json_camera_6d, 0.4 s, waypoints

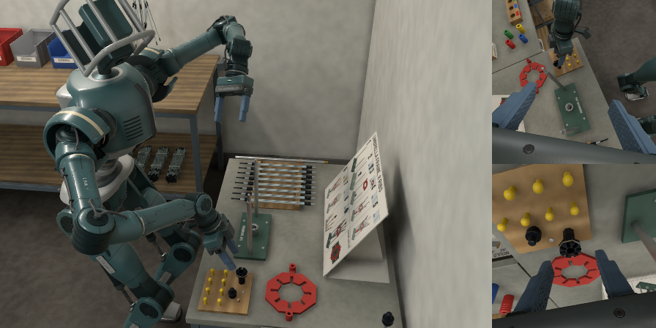R -37 265 1435, 44 77 47, 12 -57 81, 52. L -47 -136 1486, -14 99 -9, -74 -4 67, 90. Base. Camera 1149, -2 -82 -58
{"right": {"position": [-0.037, 0.265, 1.435], "rotation": [-0.892, 0.298, 0.339, 0.119, -0.570, 0.813], "gripper": 0.052}, "left": {"position": [-0.047, -0.136, 1.486], "rotation": [-0.657, -0.162, -0.737, -0.741, -0.041, 0.670], "gripper": 0.090}, "base": [0.000, 0.000, 0.000]}

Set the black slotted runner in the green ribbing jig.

{"right": {"position": [-0.037, 0.265, 1.435], "rotation": [-0.893, 0.297, 0.339, 0.119, -0.570, 0.813], "gripper": 0.052}, "left": {"position": [-0.022, -0.138, 1.515], "rotation": [-0.293, -0.320, -0.901, -0.956, 0.115, 0.270], "gripper": 0.090}, "base": [0.000, 0.000, 0.000]}
